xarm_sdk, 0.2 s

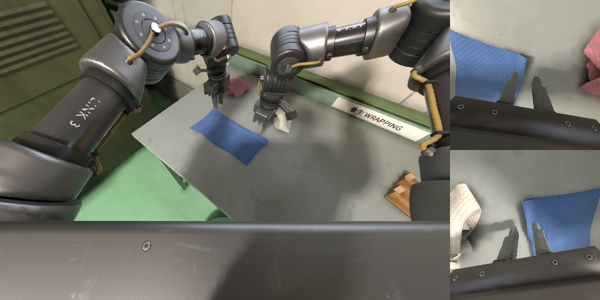R 509 -146 55, 0 0 -100, -81 58 0, 25. L 651 31 56, 0 0 -100, 81 -59 0, 26. Base. Head 0 58. Camera 119 -1 515, 53 0 -85, 0 -100 0
right.set_servo_cartesian([509.1, -145.9, 55.0, -180.0, 0.0, -125.6])
right.set_gripper_position(197)
left.set_servo_cartesian([651.4, 30.6, 56.4, -179.9, 0.0, 53.9])
left.set_gripper_position(201)
base.move(0.0, 0.0, 0.0)
head.move(0.0, 58.0)

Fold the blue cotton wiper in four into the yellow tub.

right.set_servo_cartesian([511.3, -134.0, 74.8, -180.0, 0.0, -117.1])
right.set_gripper_position(290)
left.set_servo_cartesian([654.6, 42.5, 83.2, -179.9, 0.0, 61.4])
base.move(0.3, 0.0, 0.0)
